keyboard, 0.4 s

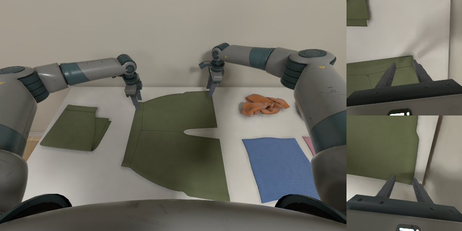R 229 621 620, 0 100 0, 1 0 100, 60. L -206 621 522, 0 100 0, 2 0 100, 60. Base. Head 0 55. Camera 1483, 0 82 57, 100 0 0

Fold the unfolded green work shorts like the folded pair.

R> d1 f15 w1 L> d1 f14
